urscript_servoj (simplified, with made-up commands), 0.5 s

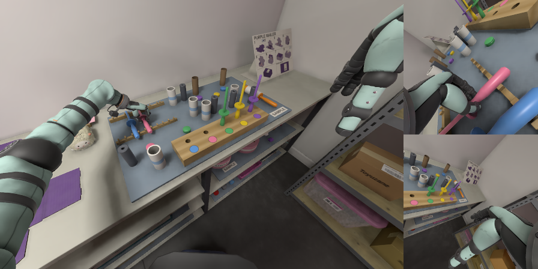R joints 155 74 -83 125 -118 139 -124, 331 -160 1206, -3 0 -100, 86 -51 -3, 81, tips 13 -10 103, 18 89 104, 3 90 105. L joints 72 51 -43 48 121 -80 -29, 675 308 863, 0 0 -100, -59 81 0, 12, tips 13 -25 105, 17 -49 106, 4 -49 106. Torso joints 186. Base. Head 3 36. Camera 184 5 1303, 68 4 -74, 4 -100 -1
right: servoj([2.7013, 1.2933, -1.4427, 2.1901, -2.0508, 2.4315, -2.1626])
right: rq_move(0)
right: set_thumb([0.013, -0.010, 0.103])
right: set_index([0.018, 0.089, 0.104])
right: set_middle([0.003, 0.090, 0.105])
left: servoj([1.2564, 0.8934, -0.7423, 0.8352, 2.1032, -1.3996, -0.5146])
left: rq_move(219)
left: set_thumb([0.013, -0.025, 0.105])
left: set_index([0.017, -0.049, 0.106])
left: set_middle([0.004, -0.049, 0.106])
set_torso([0.186])
set_base([0.000, 0.000, 0.0000])
set_head([0.0446, 0.6242])

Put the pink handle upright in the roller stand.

right: servoj([2.7020, 1.2939, -1.4422, 2.1909, -2.0504, 2.4321, -2.1625])
left: servoj([1.2974, 0.9542, -0.7454, 0.9340, 2.0926, -1.4372, -0.4132])
left: rq_move(255)
left: set_thumb([0.014, -0.040, 0.100])
left: set_index([0.017, -0.041, 0.103])
left: set_middle([0.004, -0.047, 0.104])
set_base([0.000, 0.000, -0.0002])
set_head([0.0446, 0.6217])
